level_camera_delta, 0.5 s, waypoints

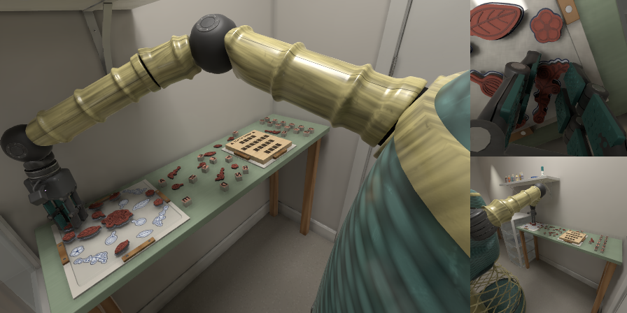R -490 416 430, 0 100 -4, -100 -1 -4, 29. Base. Camera 453, -4 51 86, 100 8 0

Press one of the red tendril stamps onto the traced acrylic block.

R500500500500500500511 B500500500
